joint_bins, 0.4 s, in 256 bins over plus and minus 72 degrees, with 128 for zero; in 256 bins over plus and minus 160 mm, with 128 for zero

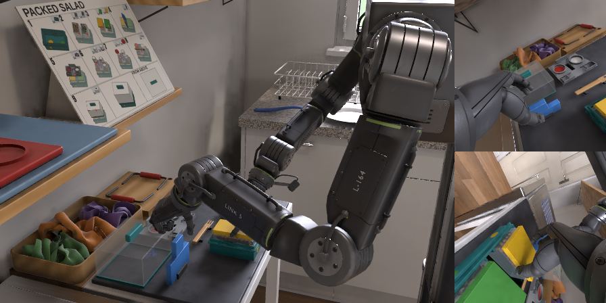R joints 27 44 -78 111 18 -33 -13, 377 -59 78, 45 -3 -89, 8 100 1, 33, tips 13 8 105, 13 70 105, 6 37 53, -9 35 48, -18 34 44. L joints 9 14 -26 102 17 -67 29, 485 66 127, -8 -30 -95, -99 9 6, 50, tips 13 -9 105, 20 -72 106, 5 -71 105, -8 -34 55, -18 -33 50. Torso joints 935. Base. Camera 160 960 684, 22 -90 -37, -97 -23 1

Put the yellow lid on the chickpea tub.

128 128 128 128 128 128 128 58 128 128 128 128 128 128 128 128 128 128 128 128 128 128 128 128 128 128 127 127 129 128 84 128 123 128 128 135 128 128 134 128 128 128 128 128 128 128 128 128 128 128
